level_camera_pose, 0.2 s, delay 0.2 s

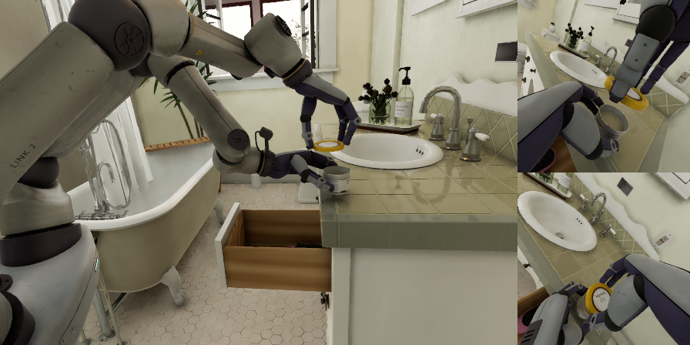R 142 169 678, 3 100 -3, 98 -2 22, 63, tips 17 12 137, 26 90 138, 5 94 138, -15 84 134. L 157 264 671, 78 44 -46, -52 5 -85, 55, tips 17 -15 137, 26 -86 138, 5 -85 137, -11 -28 72. Camera 527, -2 33 94, 100 7 0
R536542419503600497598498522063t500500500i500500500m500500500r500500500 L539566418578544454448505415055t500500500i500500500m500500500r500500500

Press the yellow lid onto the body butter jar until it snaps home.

R538541419502600497598499522048t503523497i499487499m500493499 L534561419578544454448504415040t503460489i498522496m500521493r500500501
